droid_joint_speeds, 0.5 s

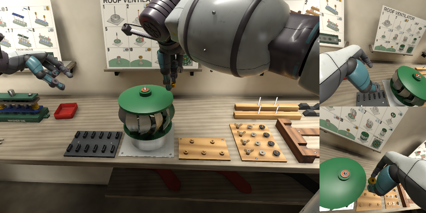R joints 149 36 -95 106 -104 80 -109, 770 -36 267, 0 1 -100, 100 1 0, 12, tips 21 35 153, 23 80 155, 9 55 79. L joints 131 89 -78 131 74 -53 92, 651 318 268, 33 -63 -70, -90 -45 -2, 40, tips 21 -17 154, 21 -99 155, 9 -54 93. Torso joints 309. Base. Camera 196 -264 574, 75 36 -55, 41 -91 -3

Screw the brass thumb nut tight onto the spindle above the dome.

[-0.01, -0.26, 0.03, 0.01, -0.02, 0.08, 0.24, 1.00, 0.003, 0.002, -0.001, 0.000, 0.000, 0.000, 0.000, 0.002, 0.000, 0.00, 0.00, 0.00, 0.00, -0.01, 0.00, 0.01, 0.66, 0.000, 0.000, 0.000, 0.000, 0.000, 0.000, 0.000, 0.000, 0.000, 0.002, 0.000, 0.000, 0.000]
